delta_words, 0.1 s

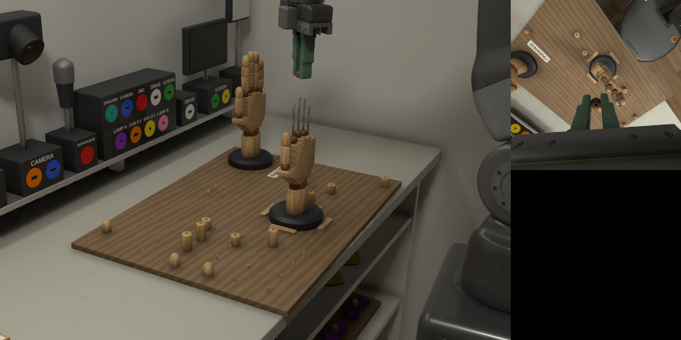R 91 291 1200, 0 100 0, 42 0 -91, 14. Base. Camera 585, 1 38 93, 100 -3 0

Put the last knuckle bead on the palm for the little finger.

R right 5 down 3 away 1 ccw 9 close 14 B500500500
